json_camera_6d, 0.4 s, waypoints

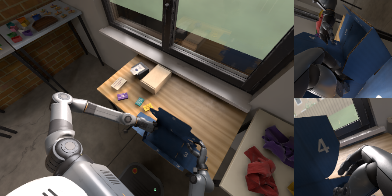R 277 280 835, -46 -42 78, 76 -64 12, 26, tips 17 26 124, 25 68 125, 6 69 125, -14 67 121. L 42 196 915, 46 9 89, -81 -37 45, 0, tips 17 -40 123, 24 -55 125, 6 -56 125, -12 -40 115. Base. Camera 1672, -7 -51 -85
{"right": {"position": [0.277, 0.280, 0.835], "rotation": [-0.449, -0.650, -0.612, 0.763, -0.636, 0.115], "gripper": 0.026, "thumb": [0.017, 0.026, 0.124], "index": [0.025, 0.068, 0.125], "middle": [0.006, 0.069, 0.125], "ring": [-0.014, 0.067, 0.121]}, "left": {"position": [0.042, 0.196, 0.915], "rotation": [-0.368, 0.924, 0.099, -0.811, -0.372, 0.452], "gripper": 0.000, "thumb": [0.017, -0.040, 0.123], "index": [0.024, -0.055, 0.125], "middle": [0.006, -0.056, 0.125], "ring": [-0.012, -0.040, 0.115]}, "base": [0.000, 0.000, 0.000]}

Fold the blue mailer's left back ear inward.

{"right": {"position": [0.258, 0.265, 0.856], "rotation": [-0.452, -0.548, -0.703, 0.596, -0.773, 0.219], "gripper": 0.017, "thumb": [0.017, 0.030, 0.123], "index": [0.025, 0.066, 0.124], "middle": [0.006, 0.066, 0.124], "ring": [-0.014, 0.063, 0.121]}, "left": {"position": [0.042, 0.199, 0.926], "rotation": [-0.379, 0.922, 0.078, -0.814, -0.372, 0.446], "gripper": 0.000, "thumb": [0.018, -0.047, 0.121], "index": [0.024, -0.050, 0.123], "middle": [0.006, -0.052, 0.123], "ring": [-0.012, -0.049, 0.120]}, "base": [0.000, 0.000, 0.000]}
